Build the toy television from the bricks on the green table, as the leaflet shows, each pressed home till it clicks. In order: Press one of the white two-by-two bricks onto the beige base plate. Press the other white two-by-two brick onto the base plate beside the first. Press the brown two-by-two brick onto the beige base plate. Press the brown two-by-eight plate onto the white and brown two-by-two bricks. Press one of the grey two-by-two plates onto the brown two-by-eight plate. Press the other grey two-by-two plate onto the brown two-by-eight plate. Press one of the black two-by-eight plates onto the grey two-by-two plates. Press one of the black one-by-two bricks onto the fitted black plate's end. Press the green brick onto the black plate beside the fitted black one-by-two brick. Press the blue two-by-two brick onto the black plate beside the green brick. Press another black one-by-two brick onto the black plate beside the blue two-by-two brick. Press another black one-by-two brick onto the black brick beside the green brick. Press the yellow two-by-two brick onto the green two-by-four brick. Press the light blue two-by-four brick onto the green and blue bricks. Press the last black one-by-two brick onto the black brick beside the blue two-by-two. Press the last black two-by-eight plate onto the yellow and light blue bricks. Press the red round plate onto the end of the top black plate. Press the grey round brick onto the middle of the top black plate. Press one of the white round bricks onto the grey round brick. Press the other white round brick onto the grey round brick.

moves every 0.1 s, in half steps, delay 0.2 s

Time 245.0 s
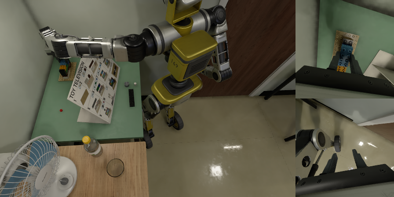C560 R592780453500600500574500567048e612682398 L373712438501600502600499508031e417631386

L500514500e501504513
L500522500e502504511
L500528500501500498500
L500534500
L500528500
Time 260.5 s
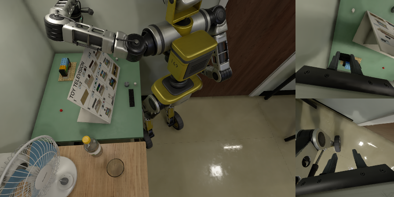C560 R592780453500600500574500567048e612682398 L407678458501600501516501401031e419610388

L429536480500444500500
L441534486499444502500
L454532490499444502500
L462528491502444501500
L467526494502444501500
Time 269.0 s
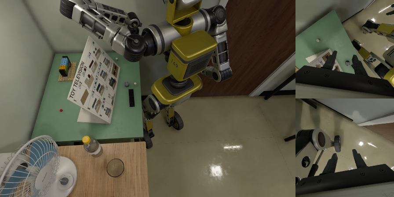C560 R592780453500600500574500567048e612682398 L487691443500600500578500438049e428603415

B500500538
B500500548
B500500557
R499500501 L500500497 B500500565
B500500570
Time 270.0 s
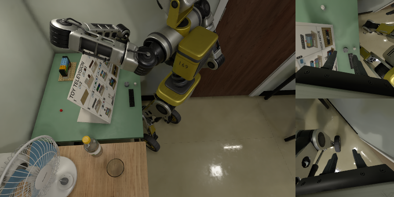C560 R568780467500600500544500590048e607682424 L475691417500600500596500472049e431603369

B500500569
B500500563
B500500555
B500500546
B500500536
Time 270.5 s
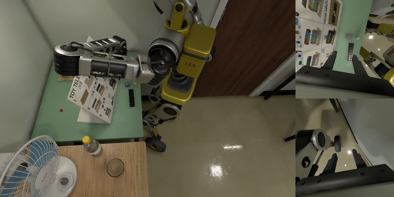C560 R549780470500600500518500598048e598683439 L472691397500600500600500499049e444603339

L500500502 B500500525
R502500500 B500500513
L498500502
hold
L500500500
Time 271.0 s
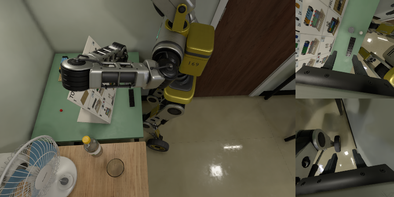C560 R541780470500600500506500600048e593682446 L473691388500600500599500511049e452603328

hold
hold
L507510505
L514520512
L522528518
L526534522
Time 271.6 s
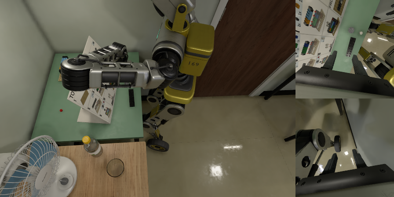C560 R541780470500600500506500600048e593682445 L474692389500600500599500511049e451604329

L528534519
L525530512
L517524505
L510516500
L504508499
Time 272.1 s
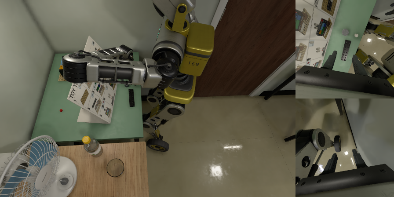C560 R541780470500600500506500600048e593682445 L480700394500600500599500511049e447610340

L502502500
hold
hold
hold
L503512491
L506528479
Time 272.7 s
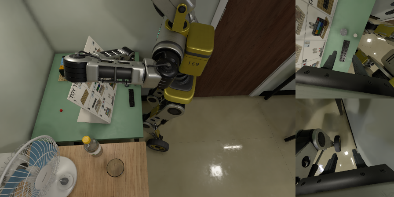C560 R541780470500600500506500600048e593682445 L482702394500600500599500511049e447612341

L510540466
L511546459
L508548466e500554465
Re498500500 L506546477e504566467
L504538489e504554479
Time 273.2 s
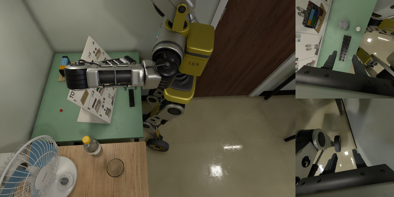C560 R541780470500600500506500600048e593682445 L484712386500600500599500511049e447618337

L500524498e504536489
L500512500
L500504500
hold
hold
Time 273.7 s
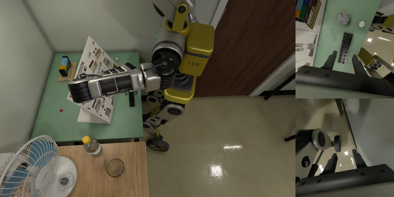C560 R541780470500600500506500600048e593682445 L485719384500600500599500511049e447630332

L500514500e505524493
L500530500e508542486
L500542498e508544490
L498544500e511546492
L500538500e510540490
L500526500e509528492
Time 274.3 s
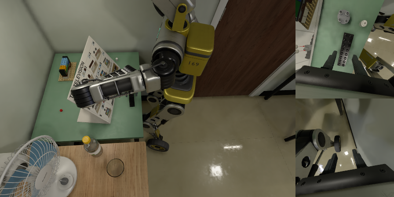C560 R541780470500600500506500600048e593682445 L484725384500600500599500511049e449637330

Le505514495
L500502500
hold
hold
L500500500500500500460
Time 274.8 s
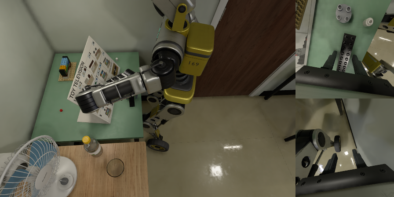C560 R541780470500600500506500600048e593682445 L484731384500600500599500511049e451644329

L500500500500500500460
L500500500500500500469
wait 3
R500498500 L500484500
L500468500500498500500
L498450500500490500500
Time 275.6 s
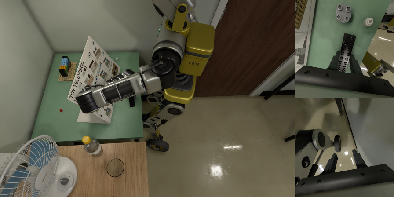C560 R541780470500600500506500600048e593682445 L484730384500600500599500511031e450643329

L496438501500480500500
L487424506500468500500
L477416510500460500500e498452486
L468416514500458500500e498446488
L464420515498460500500e498448488
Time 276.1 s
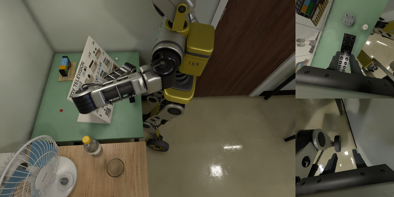C560 R541780470500600500506500600048e593682445 L482713385500600500596500529031e450634324

L468430514500464498500e501456492
L475442511500470500500
L483454507500478500500
L489468504500484500500
L492484503
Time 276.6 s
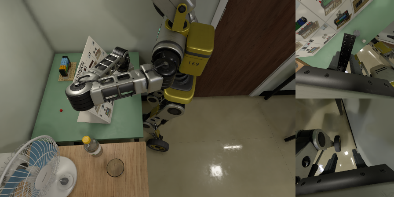C560 R541780470500600500506500600048e593682445 L475695388500600500582500557031e450624322

hold
hold
hold
B500500497
B500500488
B500500474
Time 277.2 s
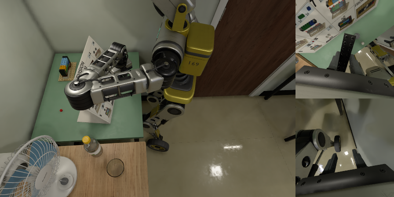C560 R541780470500600500506500600048e593682445 L473691389500600500578500563031e450621322

B500500461
L500500502 B500500450
R502500500 B500500441
B500500434
B500500428
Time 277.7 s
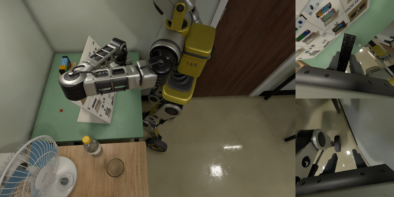C560 R549780470500600500517500599048e598682440 L472691397500600500584500554031e442621333

B500500426
B500500426
B500500429
B500500434
B500500441
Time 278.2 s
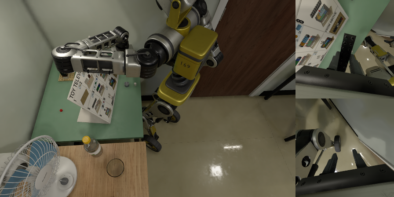C560 R568780467500600500543500590048e607682424 L475691417500600500596500529031e428621363

B500500450
B500500462
B500500475
B500500488
R499500501 L499500499
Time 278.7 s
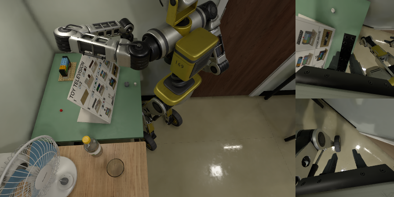C560 R582780460500600500561500580048e611682411 L480691431500600500600500509031e423621388

hold
hold
hold
L494484500
L486466500
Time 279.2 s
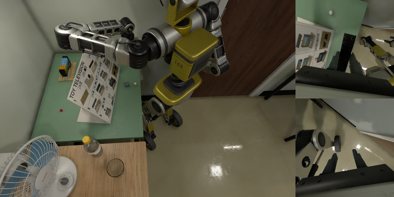C560 R583780460500600500562500578048e611682409 L480691432500600500600500507031e423621391

L480450500
L473438502
L462426502
L452418500
L441416501
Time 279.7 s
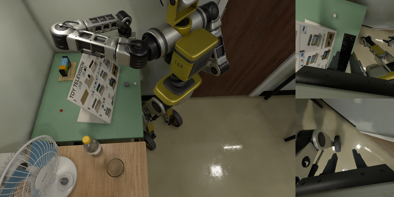C560 R583780460500600500562500578048e611682409 L476681432500600500600500507031e422616385

L431420502
L422428502
L415438501e505484458
L408450502
L402460502
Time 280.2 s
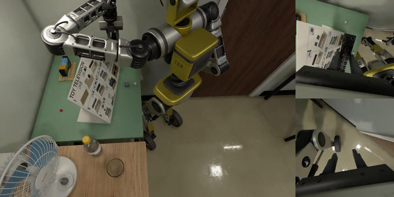C560 R583780460500600500562500578048e611682409 L459659433501600501600499507031e422610370

L398472504
L397484502
L394498502500498503500
L394510502
L397524502
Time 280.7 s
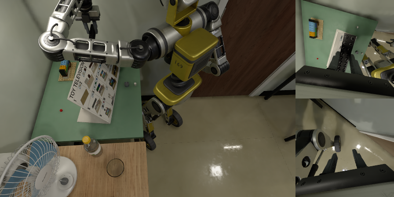C560 R583780460500600500562500578048e611682409 L432649433501600500600499507031e423610363

L398536504
L402546505
L408554505e496514518
L415564504e496514521
L421572504
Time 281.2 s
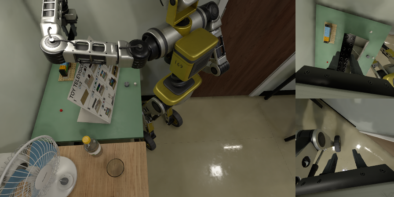C560 R583780460500600500562500578048e611682409 L404656433501600500600499508031e422614364

L426580503
L434588505
L443594503
L452596503
L465594505
